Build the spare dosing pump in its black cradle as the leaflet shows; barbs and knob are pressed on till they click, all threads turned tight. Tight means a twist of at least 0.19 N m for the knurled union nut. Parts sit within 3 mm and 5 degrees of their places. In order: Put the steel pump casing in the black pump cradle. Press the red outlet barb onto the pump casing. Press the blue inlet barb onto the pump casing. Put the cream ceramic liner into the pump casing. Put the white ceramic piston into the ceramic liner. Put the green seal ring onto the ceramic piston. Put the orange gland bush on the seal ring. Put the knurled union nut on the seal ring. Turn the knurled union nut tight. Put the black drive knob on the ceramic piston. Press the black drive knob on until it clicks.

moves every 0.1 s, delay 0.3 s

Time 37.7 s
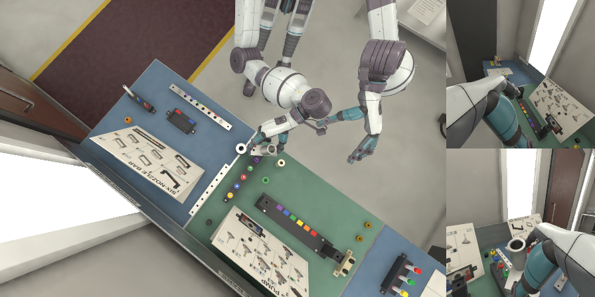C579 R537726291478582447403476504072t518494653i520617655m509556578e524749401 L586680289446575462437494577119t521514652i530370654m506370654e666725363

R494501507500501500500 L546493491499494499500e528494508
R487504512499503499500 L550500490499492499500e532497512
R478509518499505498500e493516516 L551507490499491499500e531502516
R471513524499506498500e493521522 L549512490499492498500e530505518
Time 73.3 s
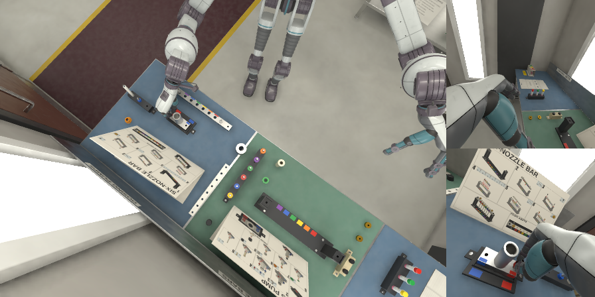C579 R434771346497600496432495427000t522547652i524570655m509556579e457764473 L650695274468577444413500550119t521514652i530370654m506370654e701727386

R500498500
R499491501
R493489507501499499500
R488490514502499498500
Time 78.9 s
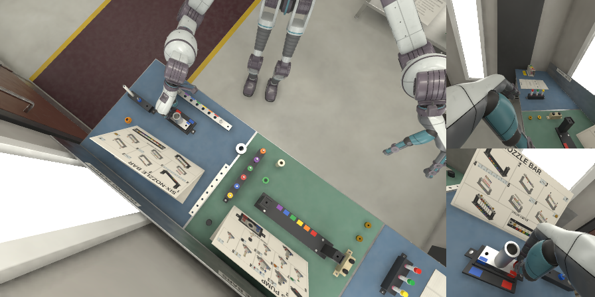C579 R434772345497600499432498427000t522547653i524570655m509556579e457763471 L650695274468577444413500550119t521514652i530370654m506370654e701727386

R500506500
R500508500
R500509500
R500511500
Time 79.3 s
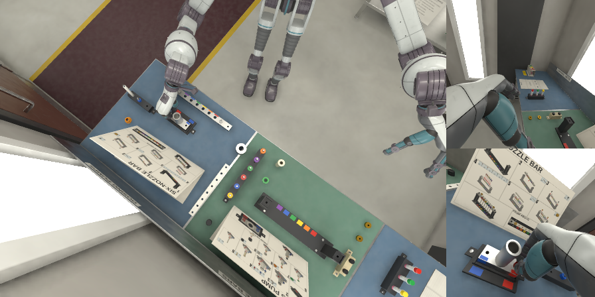C579 R434774345497600499432497427000t522546653i525569654m509556579e457764472 L650694274468577444413500550119t521514652i530370654m506370654e701727386

R500514499
R500516500t501510497i501492497
R500517500
R499519499
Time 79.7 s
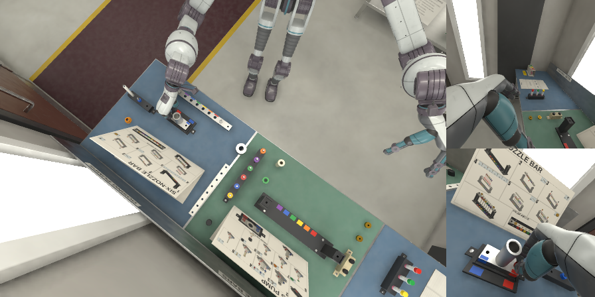C579 R434775345497600498432497427000t522547653i525568654m509556579e457764472 L651695275468577444413500550119t521514652i530370654m506370654e701727386

R499521499
R498503498501500500500 L497501497
R499502499
hold
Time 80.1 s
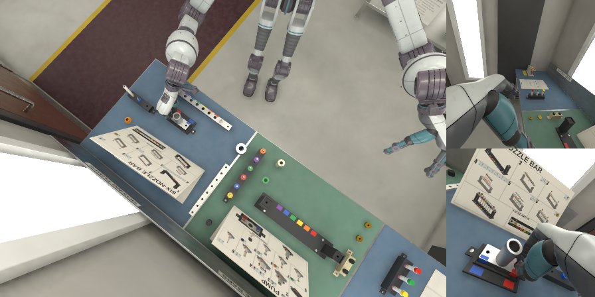C579 R434775345497600498432496427000t521547653i525568654m509556579e458764473 L651695275468577444413500550119t521514652i530370654m506370654e701727386

hold
hold
R499504499
hold
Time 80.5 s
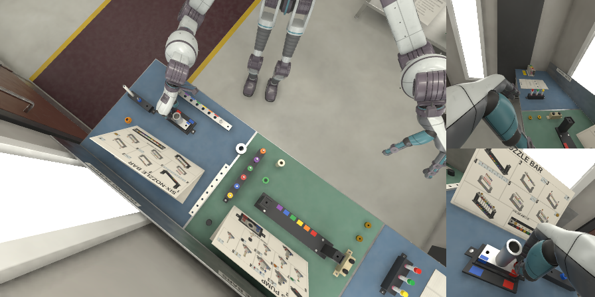C579 R434775345497600498432497427000t521546653i525568654m509556579e458764472 L650695274468577444413500550119t521514652i530370654m506370654e701728386

hold
hold
hold
hold
hold
hold
hold
hold
hold
hold
hold
hold
hold
hold
hold
hold
hold
Ri501493498
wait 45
R499501499
hold
hold
hold
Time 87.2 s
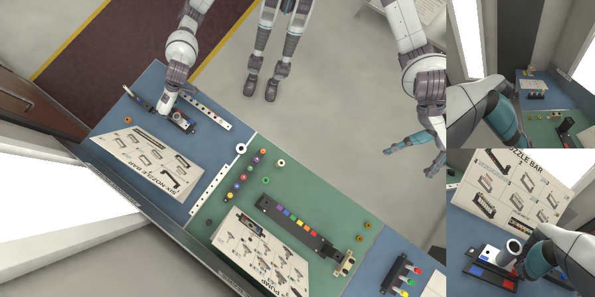C579 R434775345497600498432497427000t521547653i525568654m509556579e458764472 L650695274468577444413500550119t521514652i530370654m506370654e701728386

hold
R500500500
hold
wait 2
R500500500
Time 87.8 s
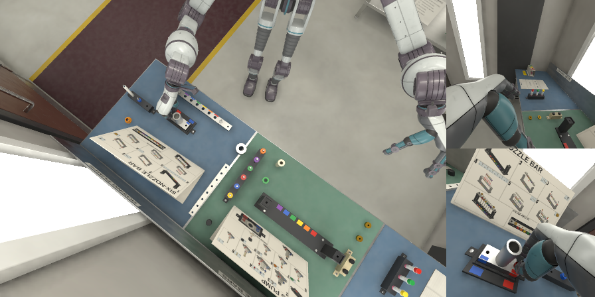C579 R434775345497600498432497427000t521547653i525569654m509556579e458764472 L650695274468577444413500550119t521514652i530370654m506370654e701728386

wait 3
Rt502507498i501495498
Rt500502500i500499500
Rt500499500i500501500
hold
Rt500499500i500501500
hold
Rt500497500i499504500
Rt501494500i499506500m500500502
Ri499506500m500498508
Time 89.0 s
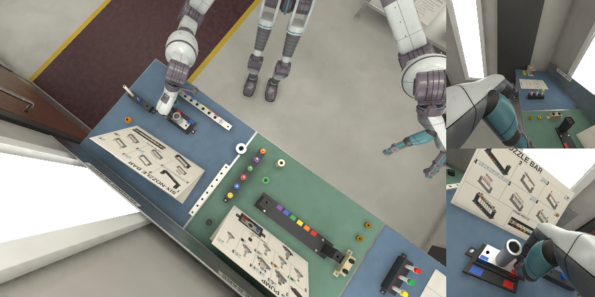C579 R434774345497600498432497427000t521545653i525570655m509556579e458764472 L650695274468577444413500550119t521514652i530370654m506370654e701728386

Rt500497500m500499505
R500499500m500499508
R499492500501500499500m500500506
R496484501m500500506
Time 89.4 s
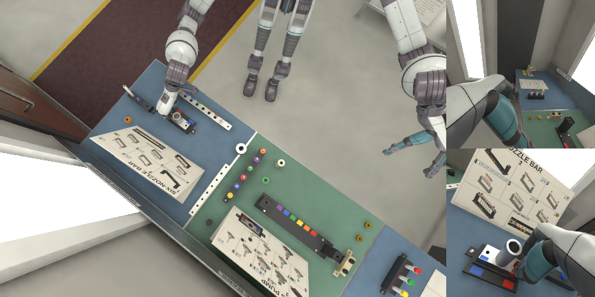C579 R434774345497600499432497427006t521539653i524576655m509554584e458764472 L650695274468577444413500550119t521514652i530370654m506370654e701728386

R484478508501501499500
R471479517501503499500m500500502
R459483524500504499500
R454491527500504499500
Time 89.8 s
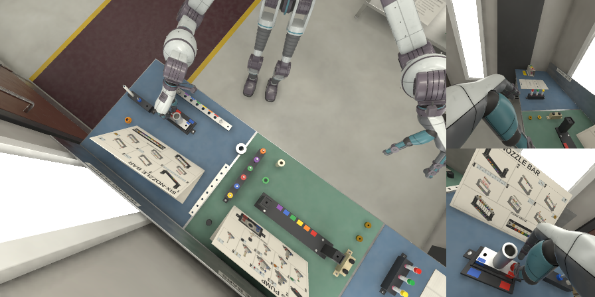C579 R433770346498600499432498427006t521539653i524577655m509554591e456763471 L650695274468577444413500550119t521514652i530370654m506370654e701727386

R452496528501504499500
R453499527501504499500
R456500525501504499500
R461500522501503499500m500500501
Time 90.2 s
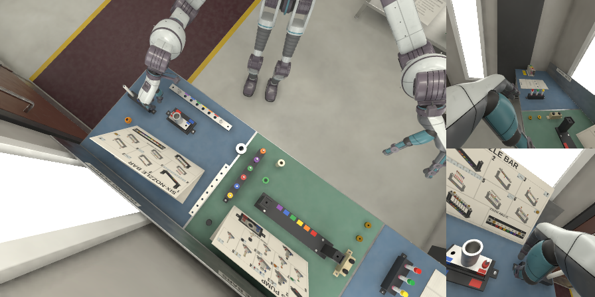C579 R415764356499600500428499431006t521539653i524577655m509554592e450759476 L650695274468577444413500550119t521514652i530370654m506370654e701728386

R471500517500502500500
R481501511500502500500
R491500505
R497499501
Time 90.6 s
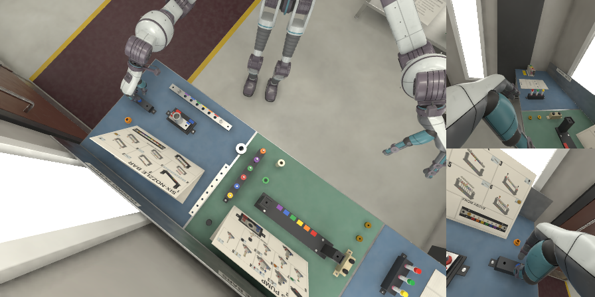C579 R397763366501600501425502434006t521539653i524577655m509554593e445755483 L650695274468577444413500550119t521514652i530370654m506370654e701728386

hold
hold
hold
hold
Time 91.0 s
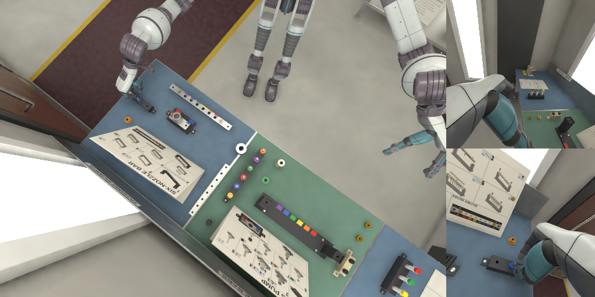C579 R393763368501600501424502435006t521539653i524577655m509554593e444754485 L650695274468577444413500550119t521514652i530370654m506370654e701728386

hold
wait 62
R496507498500500501500
R493515496499500501500
R493520496
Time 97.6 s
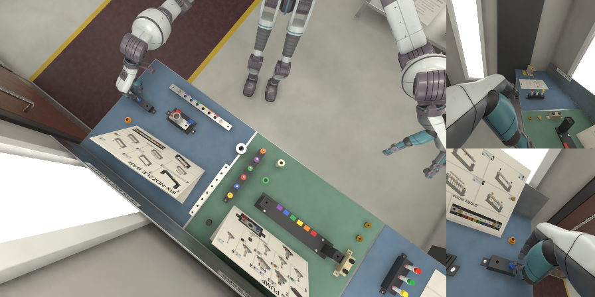C579 R393763368501600501424502435006t521539653i524577655m509554593e444754485 L650695274468577444413500550119t521514652i530370654m506370654e701728386

R494521497t501502500i500499500
R496519499t500505500i500496500
R499516500
R501509501t500505500i500495500
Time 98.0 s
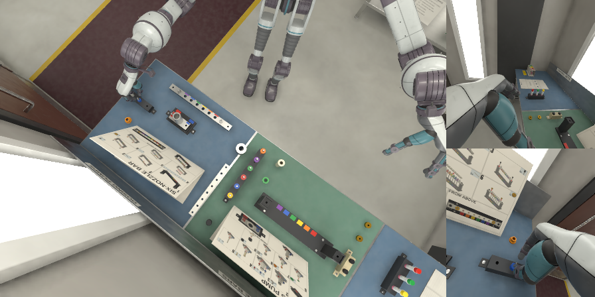C579 R391770366500600500424501435006t521539653i524577655m509554593e445755485 L650695274468577444413500550119t521514652i530370654m506370654e701728386

R501503500t500505500i500495500
Ri500495500
Rt500505500i501495500
Rt501502499i501497499m500500499
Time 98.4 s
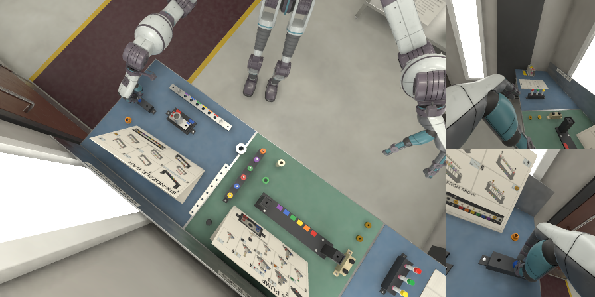C579 R390775366500600500424500435000t521545653i524572655m509554593e447757486 L650695274468577444413500550119t521514652i530370654m506370654e701728386

Rt501506498i501494498m500500497
Rt501509496i501491496m500499496
Rm500500496
Rt501510497i502491497m500500496
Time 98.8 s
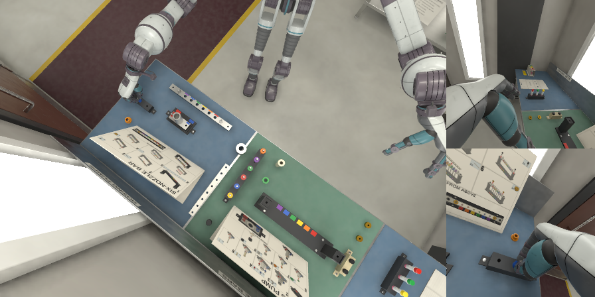C579 R390775366500600500424500435000t521546654i525570655m509554593e447757486 L650695274468577444413500550119t521514652i530370654m506370654e701728386

R500500500m500500496
Rm500500496
hold
Ri501490497m500500496
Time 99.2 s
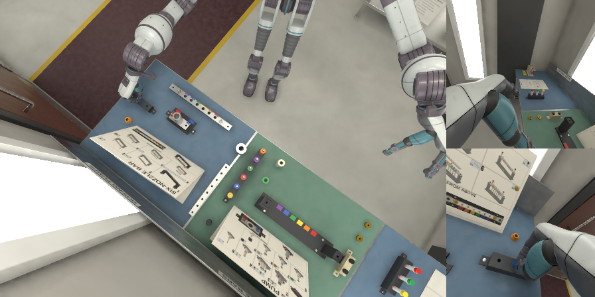C579 R390775366500600500424500435000t521547653i525570655m509554587e447757486 L650695274468577444413500550119t521514652i530370654m506370654e701728386

hold
Rm500500496
hold
Rm500501498
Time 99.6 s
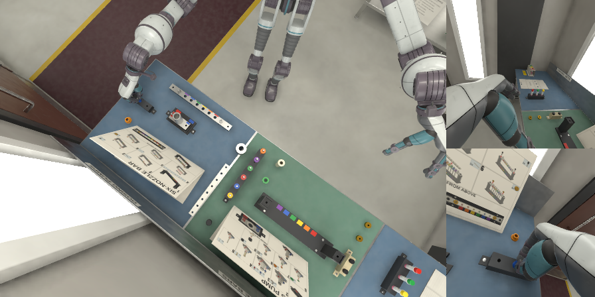C579 R390775366500600500424500435000t521548653i525570655m509554583e447757486 L650695274468577444413500550119t521514652i530370654m506370654e701728386

hold
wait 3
R500490500
R501480501
R504473504500499501500
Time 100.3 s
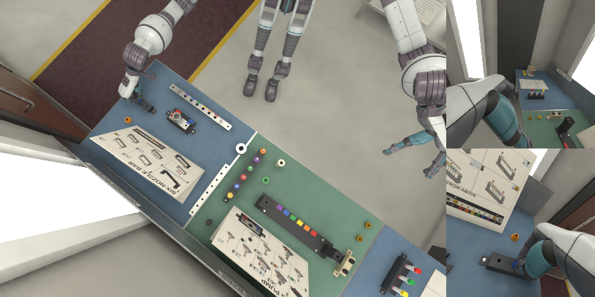C579 R390775366500600500424500435000t521547653i525570655m509555579e447757486 L650695274468577444413500550119t521514652i530370654m506370654e701728386

R509473510500497500500
R519474520500495500500
R529476528500493500500e497497530
R539480525500490499500
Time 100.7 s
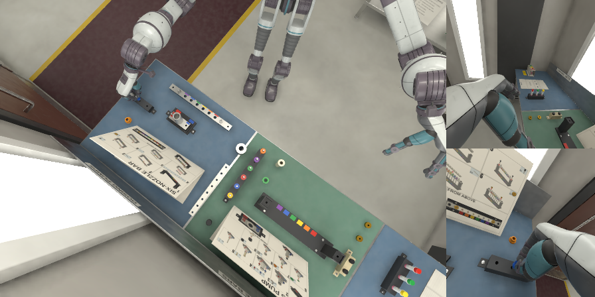C579 R391768367499600500424500435000t521547653i525570655m509555579e445755486 L650695274468577444413500550119t521514652i530370654m506370654e701728386

R546483514500489499500
R550489499501489499500
R551494487501489499500
R550498479501490499500
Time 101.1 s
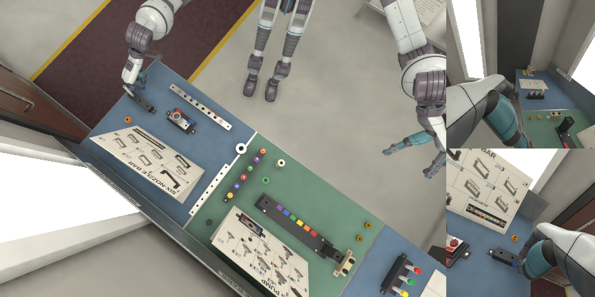C579 R403758377499600499431499427000t521547653i525570655m509555579e444754497 L650695274468577445413500550119t521514652i530370654m506370654e701728386

R549499476501490499500t502509498m500501499
R548499474500490499500
R547500473500491499500
R546502471500490499500
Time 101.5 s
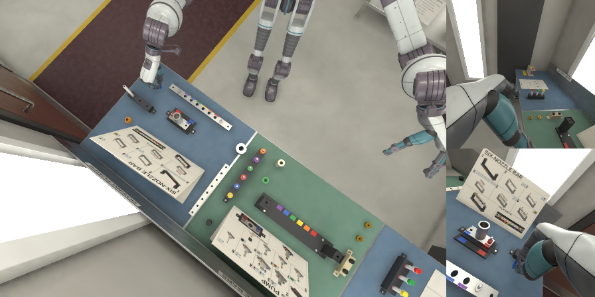C579 R424755373499600500444499417000t521547653i525570655m509555579e446756495 L650695274468577444413500550119t521514652i530370654m506370654e701728386

R542504467500489499500
R531508460500488499500
R519512454499488500500
R505515455499489499500
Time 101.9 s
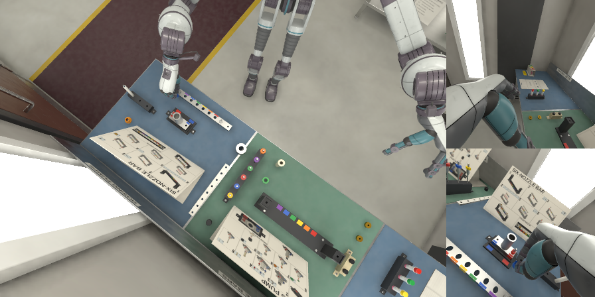C579 R445755362499600501456500410000t521547653i525570655m509556578e448758484 L650695274468577444413500550119t521514652i530370654m506370654e701728386

R493515461499491499500
R489511471499493499500
R490508482499495500500
R493504491
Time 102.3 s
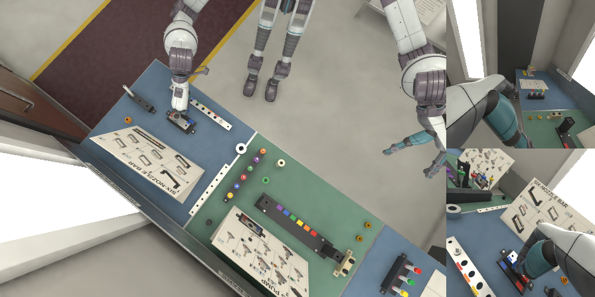C579 R454760344499600501472501404000t521547653i525570655m509556578e450758469 L650695274468577444413500550119t521514652i530370654m506370654e701728386

R497502497
hold
hold
hold
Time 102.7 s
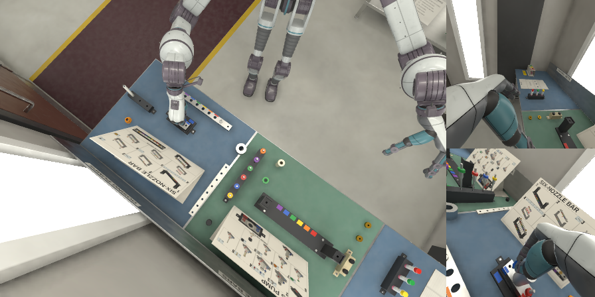C579 R450763335500600501480501402000t521547653i525570655m509556578e450756463 L650695274468577444413500550119t521514652i530370654m506370654e701728386

hold
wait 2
Rt503509497
hold
hold
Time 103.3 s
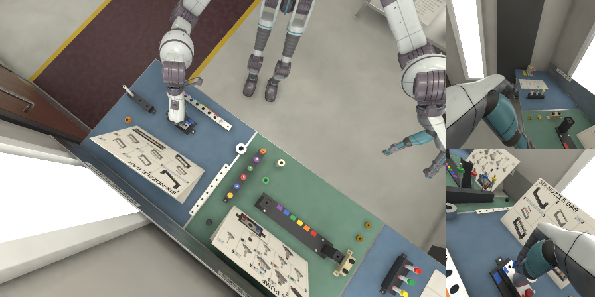C579 R450764335500600500479500402000t521547653i525570655m509556578e450756463 L650695274468577444413500550119t521514652i530370654m506370654e701728386

hold
hold
hold
hold
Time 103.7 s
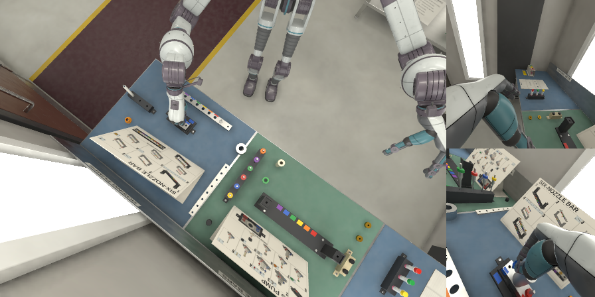C579 R450764335500600500479500402000t522547653i525570655m509556578e450756463 L650695274468577444413500550119t521514652i530370654m506370654e701728386

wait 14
R500507497498500500500
R500513494496500500500
R500516495
R500514497498500500500
R500512499
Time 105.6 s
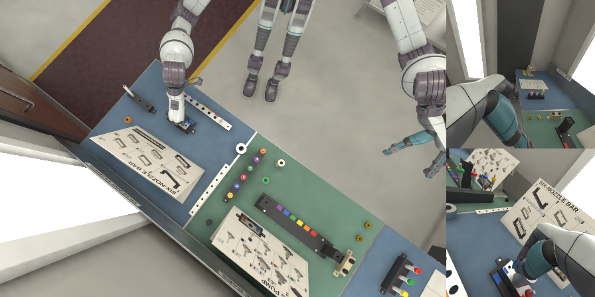C579 R450764334499600499479499402000t522547653i525570655m509556578e451757464 L650695274468577444413500550119t521514652i530370654m506370654e701728386

R500510500
R500505500
hold
hold
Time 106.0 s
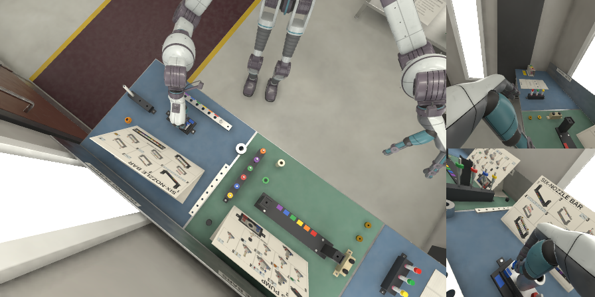C579 R450771332500600496479496402000t522547653i525570655m509556578e453759466 L650695274468577444413500550119t521514652i530370654m506370654e701728386

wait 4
R500501500
R500503500
R500505500
R500506500
R500506500
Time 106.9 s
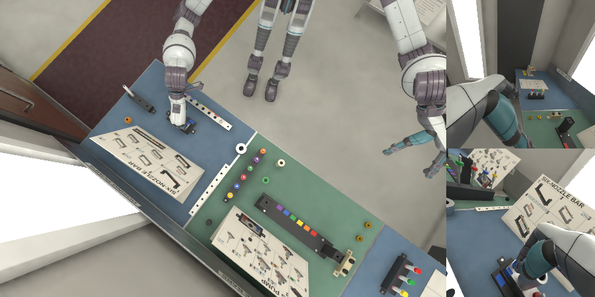C579 R450772332500600496479496402000t522547653i525570655m509556578e453759466 L650695274468577444413500550119t521514652i530370654m506370654e701728386

R500506500
R500508500t501509497
R500510500
R500512500
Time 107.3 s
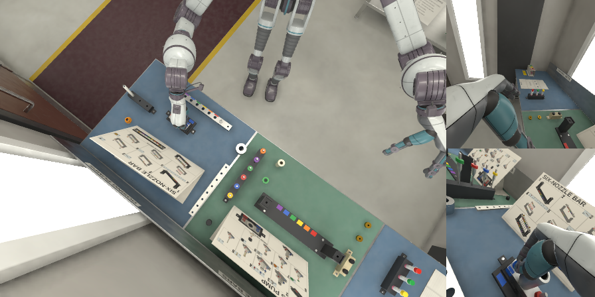C579 R450774332500600496479496402000t522547653i525569655m509556578e454760467 L650695274468577444413500550119t521514652i530370654m506370654e701728386

R500514500
R500516500
R500518500
R500519500
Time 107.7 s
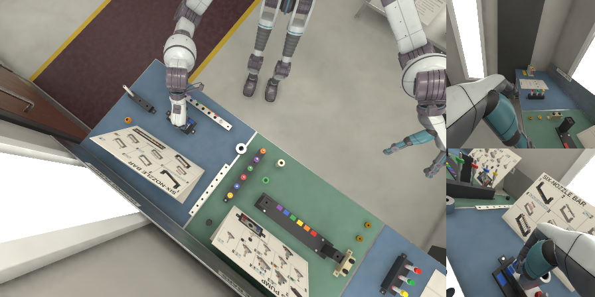C579 R450774332499600495480495402000t521547653i525569655m509556577e454760467 L651695275468577444413500550119t521514652i530370654m506370654e701728386

R500521500
R499502499 L497501497
L497501497
hold
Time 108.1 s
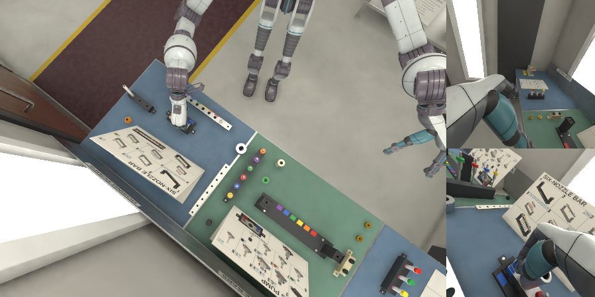C579 R450775332499600496480495402000t521547653i525569655m509557577e454760467 L651695275468577444413500550119t521514652i530370654m506370654e701728387

R499503500499500500500
hold
hold
hold
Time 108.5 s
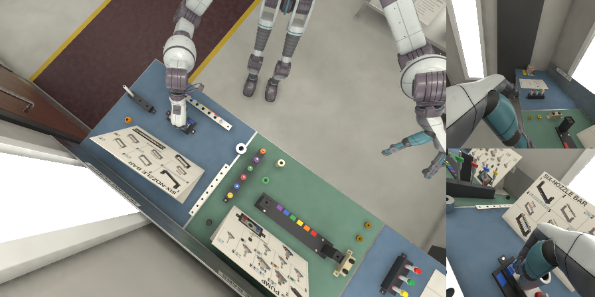C579 R450775332499600496480496402000t521546653i525568655m509556578e453760467 L650696274468577444413500550119t521514652i530370654m506370654e701728386

hold
hold
hold
hold
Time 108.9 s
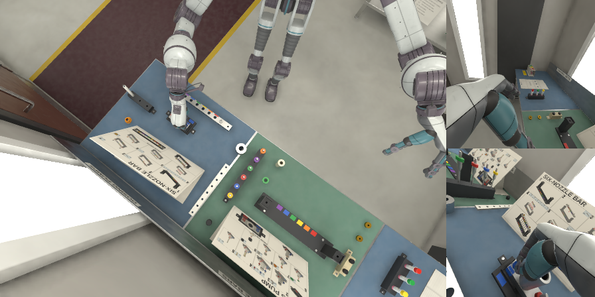C579 R450775332499600496480496402000t521546653i525568655m509556578e454760467 L650695274468577444413500550119t521514652i530370654m506370654e701728386

hold
hold
hold
hold
hold
hold
hold
hold
hold
hold
hold
Rt501511497i501493498
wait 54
R500501500
hold
R499501499
hold
R500500500
hold
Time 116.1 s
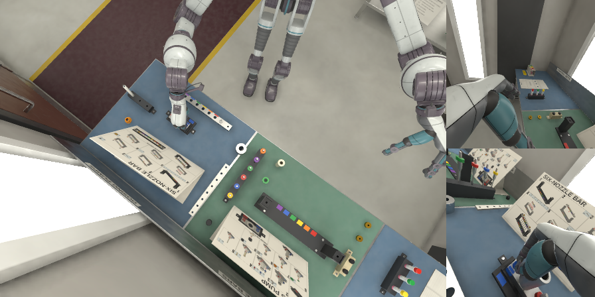C579 R450775332499600496480496402000t521546653i525568655m509556578e454760467 L650695274468577444413500550119t521514652i530370654m506370654e701728386

Rt501512496
hold
R500500500
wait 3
Rt502510497i501493498
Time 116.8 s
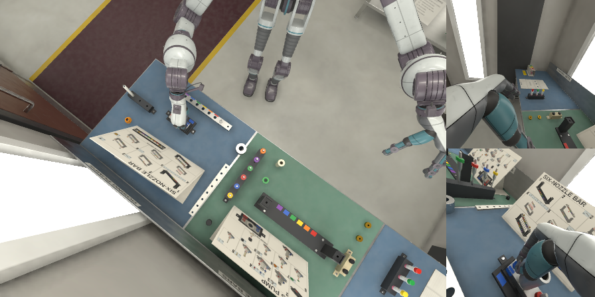C579 R450774332499600496480496402000t521547653i524569655m509556578e454760467 L650695274468577444413500550119t521514652i530370654m506370654e701728386

Rt501505499i501497499
Rt500499500i500500499
Ri500501500
hold
Rt500500499i500501500
Rt500499500i500502500
Rt500494500i499506500m500500502
Rt501493500i499506500m500500503
Rt501496500m500499511
Rm500496512
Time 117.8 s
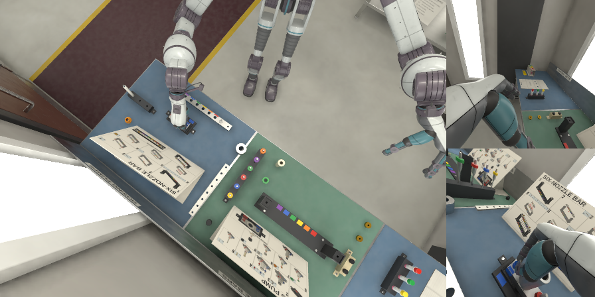C579 R450774332499600496480496402000t520544653i525571655m509556578e454760467 L650695274468577444413500550119t521514652i530370654m506370654e701728386

Rm499499514
Rm499500506
R500494500
R501486500i500501500m500501499
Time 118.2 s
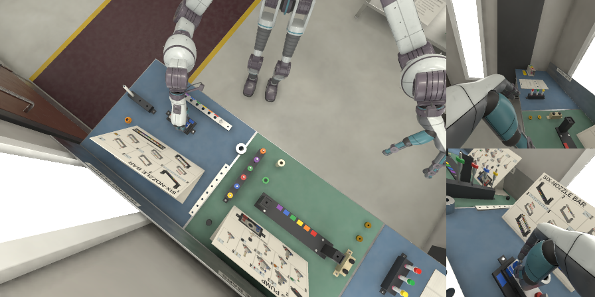C579 R450774332499600496480496402006t521539653i524577655m509554588e454760467 L650695274468577444413500550119t521514652i530370654m506370654e701728386

R511480502499504498500t500496500i499504500
R526479505499508495500t500493500i499508500
R540480507498511494500t500490500i499510500
R547481508497514493500t500491500i499509500
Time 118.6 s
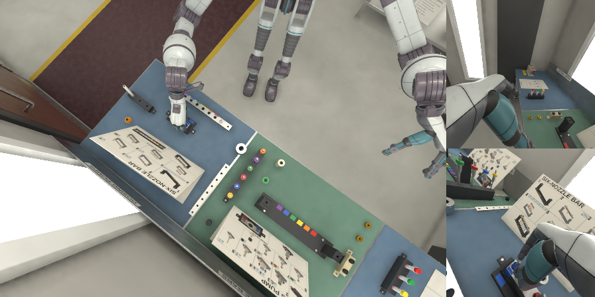C579 R450772332499600496480495402006t521539653i524577655m508554594e453759466 L650695274468577444413500550119t521514652i530370654m506370654e701728386

R551484509497515492500
R551485508497515492500
R551486507497514492500
R553487505497514492500
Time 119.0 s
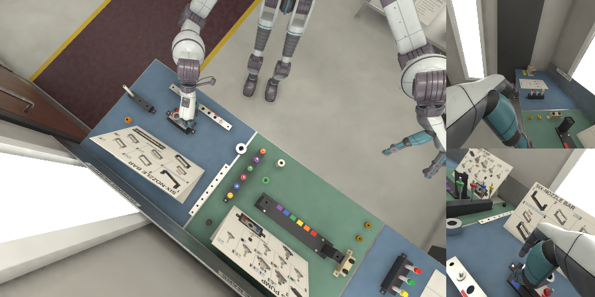C579 R466763335507599491464494407021t521529653i523587655m508555593e461765465 L650695274468577444413500550119t521514652i530370654m506370654e701728386

R554489501496515492500
R554491498496516493500
R554494495495515493500
R554495492494515493500e532506485
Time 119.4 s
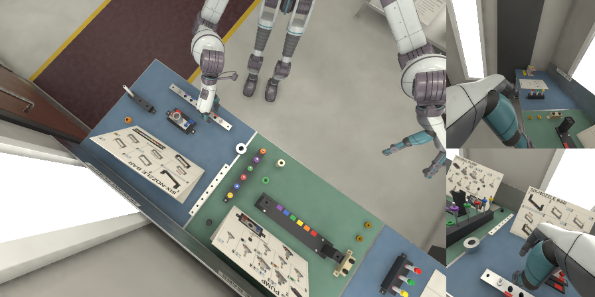C579 R488757338517597483444495417025t521527653i522589655m508555593e476773460 L650695274468577444413500550119t521514652i530370654m506370654e701728386

R554498489494515494500e509497483
R552499485494515495500e498492478
R551503482494514494500e498490474
R550504479493514494500e515494474
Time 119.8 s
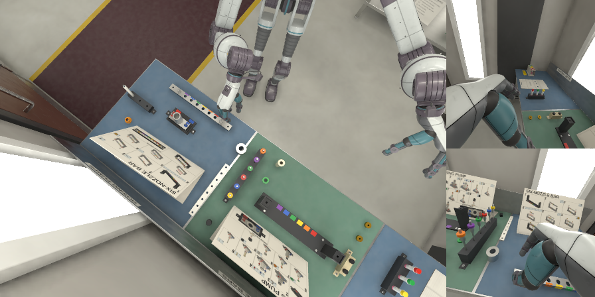C579 R512753336522593471426497433025t521527653i522589655m508555593e495778454 L650696274468577444413500550119t521514652i530370654m506370654e701728386

R547506474492515495500e536500477
R546507470492515495500e548502479
R543510467492515496500e550500480
R539511464491515496500e547496480
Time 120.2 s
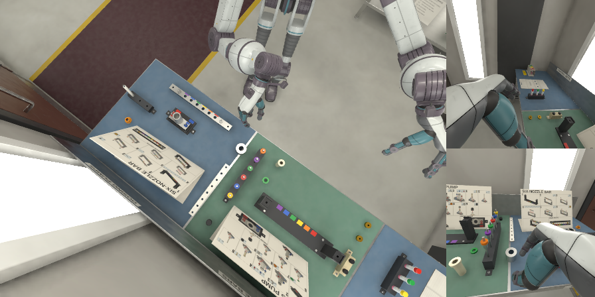C579 R534754328521588457413498451025t521527653i522589655m508555593e497775444 L650695274468577444413500550119t521514652i530370654m506370654e701728386

R533512464492514497500e529489474
R528512465493513498500e508481466
R521510472494510498500e497480467
R514507480495507498500e495484475
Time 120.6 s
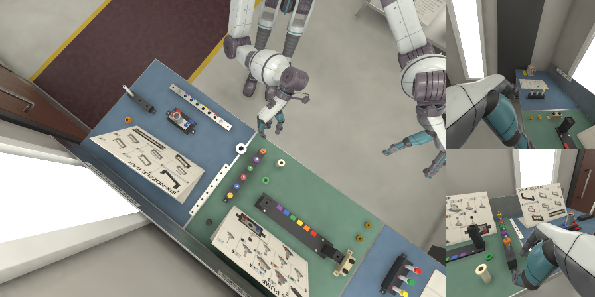C579 R552757313515580442404499473025t521527653i522589655m508555593e518775435 L650695274468577444413500550119t521514652i530370654m506370654e701728386

R507504489497504499500e497490486
R503500496e499495494
R501500500e499499499
hold
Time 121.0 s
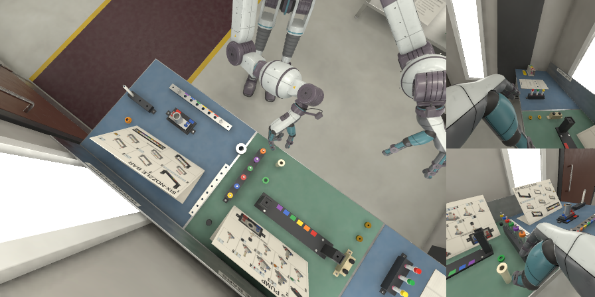C579 R562762301508574433401500489025t521527653i522589655m508555593e520767422 L650696274468577445413500550119t521514652i530370654m506370654e701728386

hold
hold
hold
hold
